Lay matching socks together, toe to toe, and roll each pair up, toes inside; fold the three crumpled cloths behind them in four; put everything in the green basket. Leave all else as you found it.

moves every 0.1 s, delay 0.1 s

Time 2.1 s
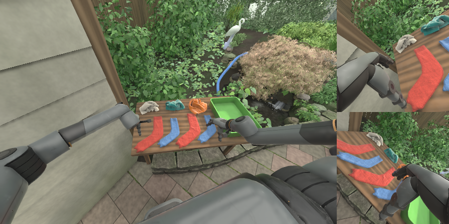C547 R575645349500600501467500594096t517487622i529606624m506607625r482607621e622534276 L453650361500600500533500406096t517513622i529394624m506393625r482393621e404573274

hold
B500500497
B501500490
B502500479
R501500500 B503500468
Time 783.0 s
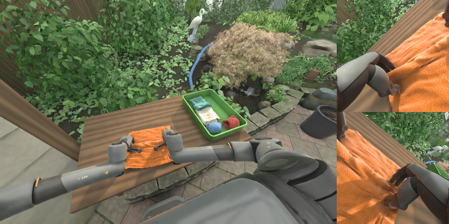C547 R500661341499600503479497598041t517519623i526576625m506578624r485577621e593595295 L447661330500600502521502402042t517482624i526423625m506423625r485423621e389579249

Rt502521495i499487498m500492499r500495500 L500502500t500499500i500504500m500503500r500503500
Ri499490498m500492499r501493500 Lt500494500i500503500m500501500r500506500
R500500500501500500500t500503500i500494500m500494500r501493500 Lt501483497i499508498m500504499
Rt500499501i500497500r501494500 L499502500501499501500t502473494i499513497m500507498
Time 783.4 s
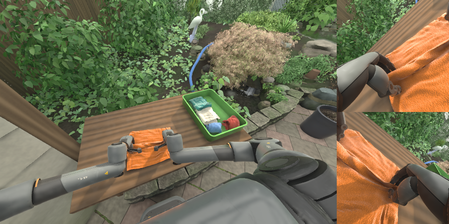C547 R500661341499600503479497598010t518540619i525565623m506569623r485570621e593595295 L447661330500600503521503402040t517482624i526426625m506425625r485428621e389579249

Rt500498501r500495500 Lt502474493i499514497m500508498r500503500
Rt499497502i500498500m500498501r500496500 Lt502482495i499511498m500507499r500504500
Rr500497500 Lt501490497i499508498m500506499r500505500
R500500500501500500500t500503500i500496500m500497500r500497500 Lt501492498i499508498m500506500r501506500
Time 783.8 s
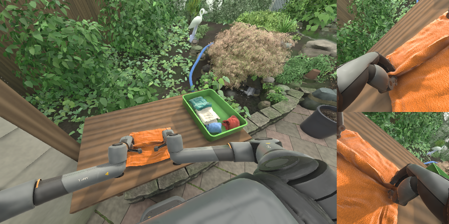C547 R500661341499600504479496598011t518537621i525564623m506566624r486564621e593595294 L447662330499600504522504402005t518457618i525438623m506434623r486432621e389580249

Rt501507498i500494499m500496499r500497500 L500500500501500500500i499509498r500505500
Rt501511496i499492498m500495499r500497500 Lt501491497i499510498m500505500r500504500
R500501500t501508497 Lt501492497r500504500
Rt500505499i500495499m500497500r500498500 Lt500496499i499507498r500504500
Rt500502500i500497500m500498500 Lt500499501i500505499m500502500
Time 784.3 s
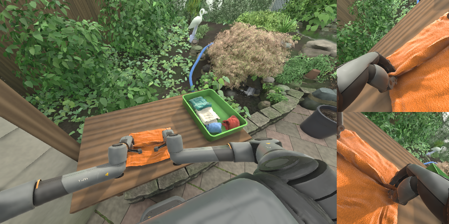C547 R500661341499600505479495598008t517538621i525562624m506564624r486560621e593596294 L447662330499600505522505402002t518457619i525439624m506439623r486439621e389580248

Rt500500501i500498500m500499500 Lt499502501i500503499m500501500r500502500
Rt500499501i500499500r500499500 Lt499504502i500502500m500500501r500502500
Rr500498500 Lt499504502
Rt500502499i500497499m500498499
Lt500504501i500501500r500499500
Rt501507498i500495499m500496499 Lt500504501i500499500
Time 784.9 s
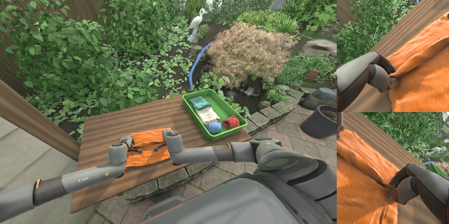C547 R500661341499600505479495598009t517537622i525562624m506563624r486558621e593596295 L447662330499600505522505402007t517463622i525440624m506439624r486442621e389580248

Rt501515495i499490497m500494498 Lt500496499i500503499m500502499r500501500
Rt502520492i499487496m500493498 Lt501489497i500506498m500503499
Rt502520492m500493498 Lt502484494i499509497m500505498
Rr500499500 Lt502482492i499511496m500506498
Ri499487495 Lt502481492
Rt503521491m500492497 Li499512496r500501500
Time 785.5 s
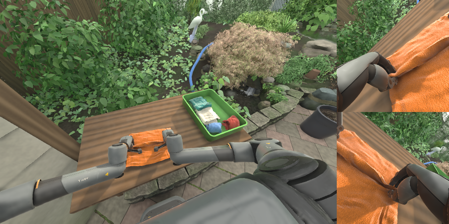C547 R500661341499600505479495598006t517538622i525560624m506562624r487557621e593596294 L447662330499600505522505402002t517459621i525441624m506441623r487444621e389580248

Rr500499500 Lm500505498
Lt503482492m500506498
Ri499486495 Lt503481492i499513495r500501500
hold
hold
Lr500501500
Lm500507497
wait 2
R500499500 L500498500
R500496500 L500495500
R500493500499500500500 L500492500499501500500
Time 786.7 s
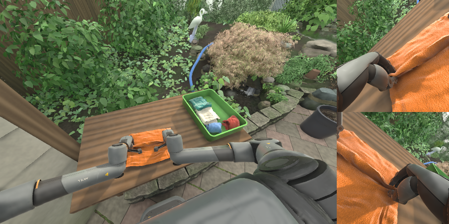C547 R500661341499600505479495598006t517539622i525560624m506561624r487556621e593596294 L447661330499600505522505402000t517458622i525441624m506442624r487446621e389580248

R499490500 L500490500
R499489500r500499500e502495505 L500489500
R499488500 L501489499
R499488500 L500488499
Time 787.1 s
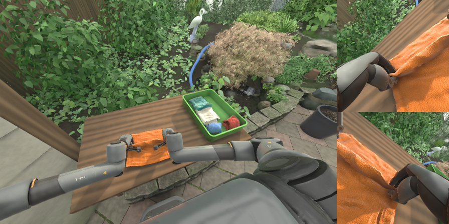C547 R500657341499600504479496598006t517538622i525560624m506561624r487556621e593594296 L447657330499600504521504402000t517458622i525441624m506442624r487446621e388578248

R499487499 L500487499500499500500
R498487499500499500500 L498486498
R497486499 L498485497500499500500e495490499
R497485499501498500500 L497485496501499500500e495490498
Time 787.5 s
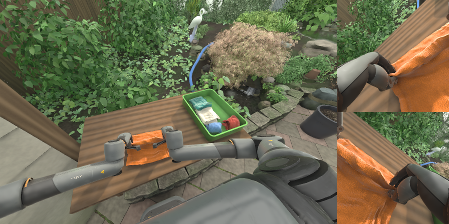C547 R499651340499600504478496598006t517538622i525560624m506561624r487555621e594593297 L446652329499600504522504402000t517458622i525441624m506442624r487446621e386575247

R496484499 L497485496501498500500e495491496
R496484498501498500500 L496484496501498500500
R496484498501498500500 L496484495501498501500
R496485498501498500500 L496485494501498501500
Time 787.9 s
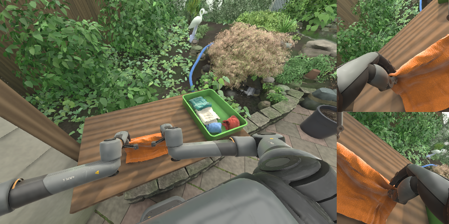C547 R498645340499600505476495597006t517538622i525560624m506561624r487555621e594591298 L445645328499600505524505403000t517458622i525441624m506442624r487446621e384571246

R496485498501498501500 L497485495501499500500
R496486498501498501500 L497485495501498500500
R495486498501498500500 L497485495501498500500
R494486498502498500500 L496486494501498501500
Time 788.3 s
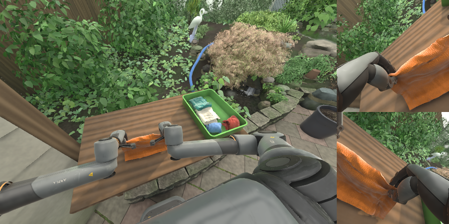C547 R496638339498600507473493596006t517539622i525560624m506561624r487555621e594590299 L443638325498600507527507404000t517458622i525441624m506442624r487446621e382568243

R494485497502498500500e498496507 L496486493502498501500
R494485497501498501500 L496485493502498500500
R495486497501498501500 L496486493501498500500e496491494
R495487498502498500500 L496487493501498501500e496490495
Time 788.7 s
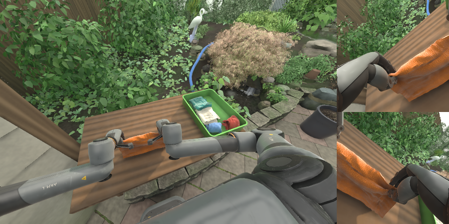C547 R493632338497600509470490595006t518539622i525560624m506561624r487555621e593589301 L442632323497600510530510405000t517458622i525441624m506442624r487446621e380565240

R496489498502498500500 L497488494501498501500e497492496
R496490498 L497490495
R497492498501499500500 L498493496501499500500
R498496499 L499496497
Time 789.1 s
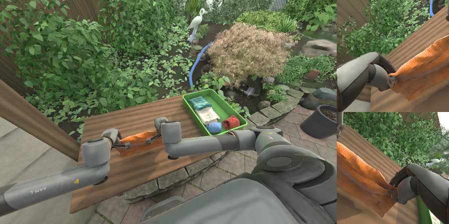C547 R491627337496599511468488594006t518539622i525561624m506561624r487555621e592588303 L440627320496599511532511406000t517458622i525441624m506442624r487446621e378561238

R499499500500499500500
hold
hold
hold
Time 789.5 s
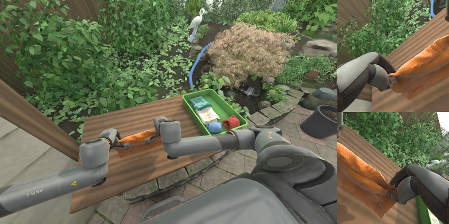C547 R491626337496599512467488594006t518539622i525561624m506561624r487555621e592588303 L440626319496599512533512406000t517458622i525441624m506442624r487446621e378561237

hold
hold
hold
hold
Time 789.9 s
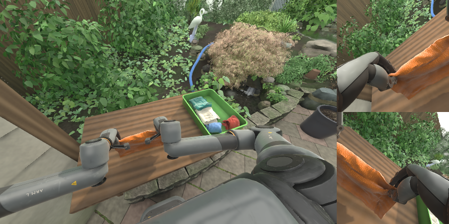C547 R491626337496599512467488594006t518539622i525561624m506561624r487555621e592588303 L440626320496599511533512406000t517458622i525441624m506442624r487446621e378561237

hold
hold
hold
hold
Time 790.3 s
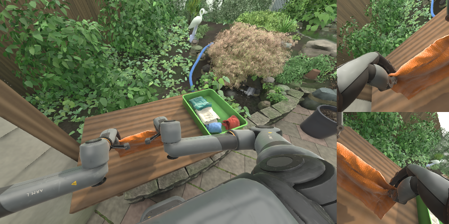C547 R491626337496599512467488594006t518539622i525561624m506561624r487555621e592588303 L440626320496599511533512406000t517458622i525441624m506442624r487446621e378561237

hold
hold
hold
hold
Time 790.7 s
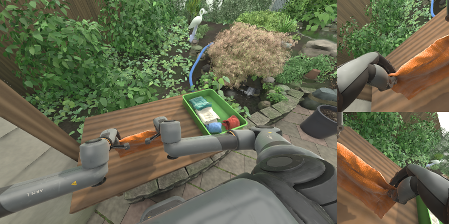C547 R491626337496599512467488594006t518539622i525561624m506561624r487555621e592588303 L440626319496599511533512406000t517458622i525441624m506442624r487446621e378561237

hold
hold
hold
hold
hold
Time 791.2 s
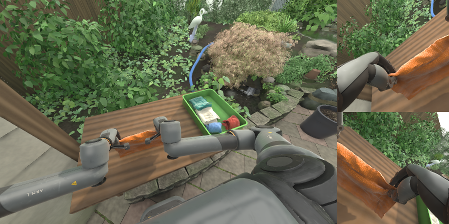C547 R491626337496599512467488594006t518539622i525561624m506561624r487555621e592588303 L440626319496599511533512406000t517458622i525441624m506442624r487446621e378561237

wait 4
R499502501499500500500 L499502502499500500500
R499504504498499500500 L498504504498501500500
R498507506497498499500 L498506506498502499500
R498508507497498499500 L498508507497502498500
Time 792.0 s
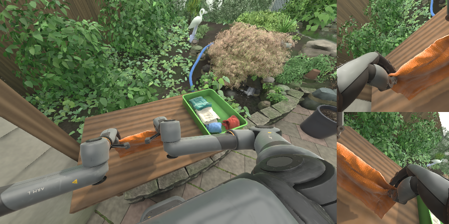C547 R490627338496599510467489594006t518539622i525561624m506561624r487555621e591588304 L439627320496599510532511406000t517458622i525441624m506442624r487446621e378561238

R497508507497498499500 L497508508497502499500
R498508508497499499500 L498508508497501499500
R497508508497499499500 L497508508497500499500
R497508508497499499500 L497507508497500499500
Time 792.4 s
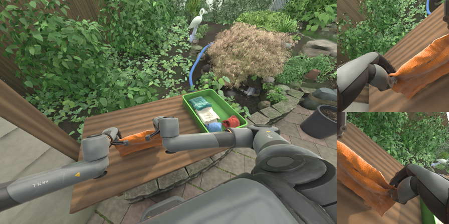C547 R489630341498600505464494593006t518539622i525561624m506561624r487555621e590588305 L438630323498600505530506405000t517458622i525441624m506442624r487446621e379562239

R497508509497500499500 L497507508497500499500
R497508509497500499500 L497508509497500499500
R497508509497500499500 L497508510497500499500
R497508510497500499500 L497508510497500499500
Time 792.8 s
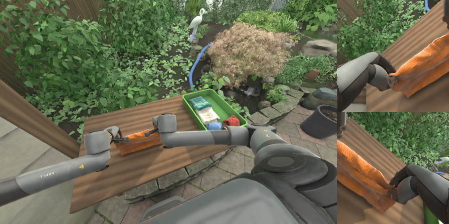C547 R488634345500600501464499593006t518538622i525560624m506561624r487555621e588588306 L437634327500600501530501405000t517458622i525441624m506442624r487446621e380563242

R496508510497500498500 L496509510497500499500
R496509510497500498500 L497509510497500499500
R496509510496500499500 L496509510496500499500e503499510
R496510510496500499500e492497506 L496510510496500498500m500506498e503498512
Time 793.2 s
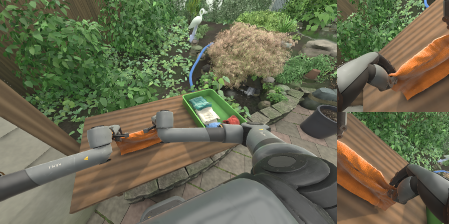C547 R487638349502600496464505593006t518538622i525560624m506561624r487555621e584589308 L436638331501600496530496405000t517458622i525441624m506442624r487446621e381564246

R497510511496500498500 L496510511496500498500e504501509
R497510512496500498500 L496510511495500499500e505503510
R496511512496500499500 L496511511495500499500t503480491i499514495e506503512
R495510512496500499500 L496511512496500499500
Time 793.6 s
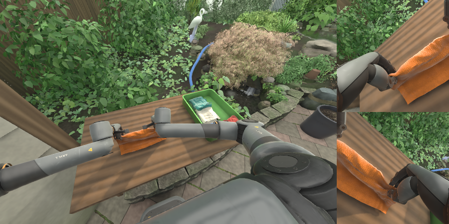C547 R485643353504599489464512593006t518538622i525560624m506561624r487555621e580588311 L434642336504599489530488405000t517459622i525442624m506442624r487446621e383564250

R496510511495500498500 L496510512496500498500
R496510511496500498500 L496510511496500498500r500501500
R496510511497500498500t502522491 L496509511496500499500m500506498
R496510510496500499500 L496509511496500499500
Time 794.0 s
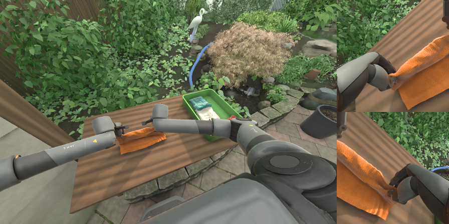C547 R483647358507598483464518592006t518538622i525560624m506560624r487555621e575588313 L432647341506598482529481406000t517459622i524442624m506443624r487446621e386565255

R496509511496500499500 L496509511497500499500
R496508511497500499500i499486495m500493498 L497509511497500499500
R497508510497500499500 L496509510497500499500m500506497
R497508509497500499500 L497508509497500499500t503479491
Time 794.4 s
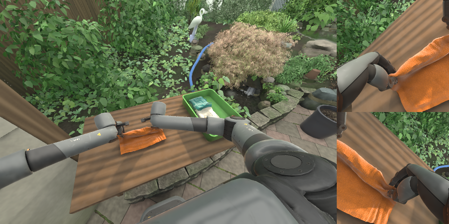C547 R482651363509597477465524590006t518538623i525560624m506560624r487555621e570589315 L431651345507597477529476407000t517459622i524442624m506443624r487447621e389567260

R497508509497500499500t502523490m500493497r500499500 L497507509497500499500
R497507508498500499500 L497506508
R497506508498500499500 L498506507498500500500i499514495
R498505506i499486495 L498506506498500500500
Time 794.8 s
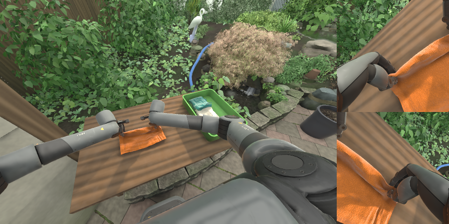C547 R480655367510596473465529589005t518538623i525559624m506560624r487555621e565588316 L429655349509596473528471408000t517459622i524442624m506443624r487447621e392568264

R498505505499500499500 L498505506498500499500
R499505505499500499500 L498505505m500507497r500501500
R498504505499500500500 L499504504499500500500
R499503504499500500500m500493498 L499503503
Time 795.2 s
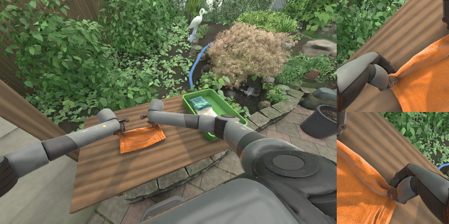C547 R480657369512595471466531589005t518537623i525559624m506560624r487554621e561588317 L429657352510595470528468409000t517459622i524442624m506443624r487447621e395570266

hold
Lt503478490
hold
Rt502524490
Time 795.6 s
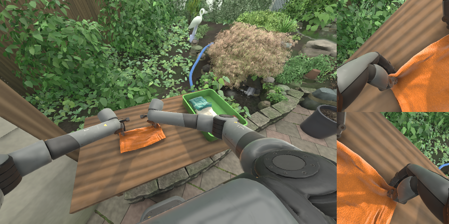C547 R479658370512595470466532588005t518537623i525559624m506560624r487554621e560588317 L428658353509595469528468410000t517459622i524442624m506443624r487448621e396570267

Rt502523490 Lt503479491
R500501500501500501500t502522491i499487495 L499501500502500500500t502484494i499511496m500505498r500499500
R500501500504501502500t502521492i499488496 L499502500504499501500t501497499i500504499m500501500r500495500
R500502501506502502500t501516494i499491497m500495498r500501500 L499503500506498502500t500505501i500499500m500498500r499493500e497501496
R500502501507502502500t500504498i500497499m500499499r500505500 L499503501507498503500t500507501i500498500m500497500
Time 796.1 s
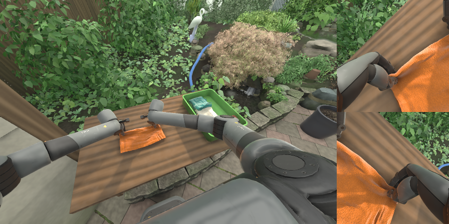C547 R479658370510596473466529589005t518537623i525559624m506560624r487554621e561589316 L428658353509596472529471409001t517459623i524442625m506443624r487446621e395571266

R499501501507501502500t499496500i500501500m500501500r499507500 L500503502507498502500t500509501i500497500m500496500r500495500
R500502501506501502500t499495501i500502500m500501500 L500503501506499502500t500507501i500497500
R499501501505501502500t499493501i500504500m500503500r500505500 L499501501506500502500t500505500i500496500m500496500r500496500
R499500501505500502500t499494500i500504500m500503500r500503500 L500500501505500502500t500502500m500498500
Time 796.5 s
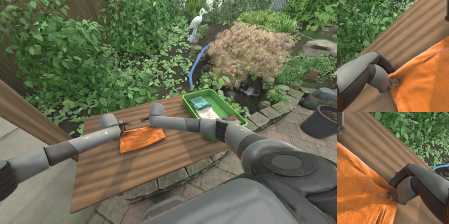C547 R479659371507598482467519593011t517534623i525561625m506561625r486560621e563591315 L428660354506598482532481407013t517468624i525439625m506439624r486440621e394572264

R499500501505500502500t500493500i500504500m500505500r500505500 L500500502505500501500t500503500i500496500m500496500r500495500
R500501502505500502500t500498500i500502500m500502500r500503500 L500501502504500501500t500502500i500498500m500498500r500497500
R500500503504500502500t500497500i500503500m500504500r500505500 L499500502504500502500t500504500i500496500m500496500r500495500
R499500503504500501500t500499500 L499500502504500502500t500502500i500498500m500498500r500498500
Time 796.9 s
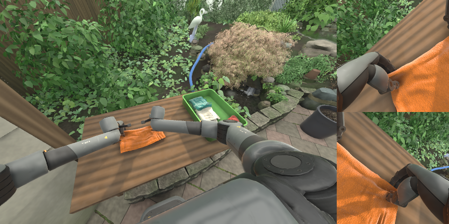C547 R478659372504599490467511594022t517527624i525565625m506565625r486565621e565592313 L427660355504599489532488406020t517471624i525435625m506435624r486435621e394574262

R499500502504500501500t500497500i500504500m500504500r500504500 L499500502504500501500t500505500i500495500m500495500r500496500
R499500502504500501500t500498500i500502500m500502500r500502500e503500499 L499500502504500501500t500502500i500498500m500498500r500498500
R500500502503500502500t500496500i500505500m500504500r500504500e503499500 L499500502504500501500t500505500i500495500m500495500r500495500
R499500502503500502500t500498500i500502500m500502500r500502500 L499500502503500501500t500502500i500498500m500498500r500498500
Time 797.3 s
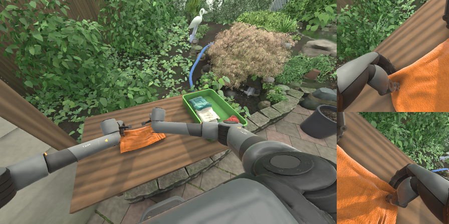C547 R478659373502600495467505594028t516525624i525569625m506569625r485569621e566593313 L427660356502600495533495406028t517475624i526431625m506431624r485431621e394575261

R500501502503500501500t500495500i500505500m500505500r500505500 L499500502503500501500t500505500i500495500m500495500r500495500
R500500502503500501500t500498500i500502500m500502500r500502500 L500500502503500501500t500502500i500499500m500498500r500498500
Rt501494500i501505500m500505500r500505500 Lt500506500i500495500m500495500r500495500
R500500501502500500500t500497500i500502500m500502500r500501500 L500500501502500501500t500502500i500498500m500498500r500498500
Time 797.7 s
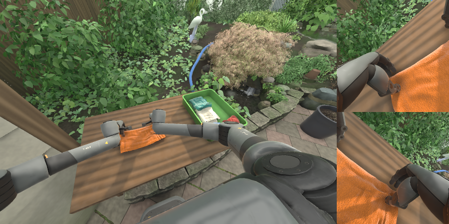C547 R478659375500600500467500594036t516520624i526573625m506573625r485573621e566593312 L427660357500600500533500405036t516479624i526427625m506427624r485427621e394577260

R500498501t500493500i500504500m500504500r500504500 L499498501t500505500i500495500m500496500r500496500
R499495500501500501500t500496500i500502500m500502500r500502500 L500495500t500502500i500498500m500498500r500499500
R500491500t500494500i500503500m500503500r500504500 L500490500501500500500t500504500i500497500m500497500r500497500
R500488499t500499500i500502500m500502500 L500487500t500502500
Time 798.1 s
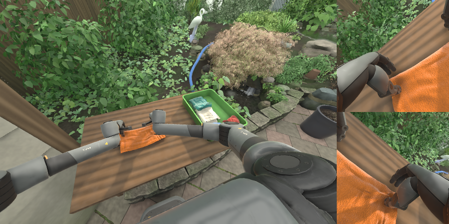C547 R478658375499600502467498594045t517515624i526577625m506577625r485577621e567593312 L427659357499600502533502405044t516483624i526423625m506423624r485423621e394577260

R500485500501500500500i500502500m500502500 L499485500t500503500i500498500m500498500r500497500
R500485500t500499500i500503500m500503500r500502500 L500484500i500498500m500498500e494489499
R500487499500499500500t500499500r500502500 L499485498i500498500m500498500r500498500e494489499
R499489498500497500500i500502500m500502500r500502500 L498486497500501500500t500502500i500498500m500498500r500498500e493490496
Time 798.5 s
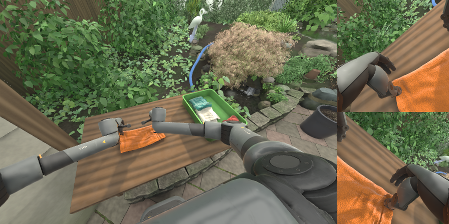C547 R478653375499600503467497594049t517513624i526579625m506579625r485579621e568592313 L426653357499600503533503405049t516486624i526421625m506421624r485421621e391573259

R498490497500494500500t500498500i500502500m500502500r500503500 L497488494500503500500e492490494
R496491495499491500500i500502500m500502500 L494488491500504500500t501502500i500498500m500498500r500498500
R496492494499488499500t500497500i500503500m500503500r500503500 L491488487499506500500
R495493491499486499500 L489489484499507500500t500502500i500498500m500498500r500498500
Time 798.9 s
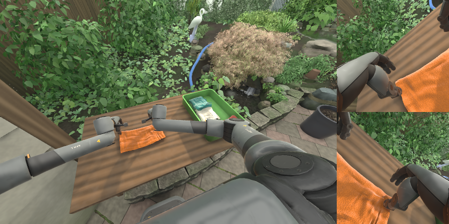C547 R477648374499600502459497591054t517512624i527582625m506582625r484582621e570590314 L425647355499600503529503404052t516488624i527419625m506419624r484419621e388569256

R495493490499484500500t500497500i500503500m500503500r500503500 L488490482499508500500
R494493490499482500500e507486507 L487490481499508500500t500502500i500498500
R494494490500482500500t500497500i500503500m500503500r500503500e505485508 L487491481499509500500i500499500m500499500
R494496490499482500500e504487507 L487492480499509499500t500502500i500499500m500498500r500498500
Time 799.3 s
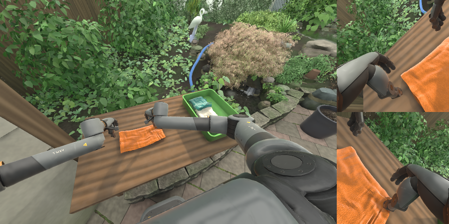C547 R474645370499600501438499579060t517509624i527585625m506585625r484585621e573585316 L420642347499600502518502402056t517489624i527417625m506417624r484417621e382562248

R494497490499482500500t500497500i500503500m500503500r500503500 L487493480499508499500t500501500i500499500
R493497490499482500500t500497500 L487493481499508500500t500502500i500498500m500498500
R494497490500483499500t500496500i500503500m500503500r500503500 L487494482499508500500t500501500
R494498490500483500500 L488495482500508500500t500502500m500499500r500499500
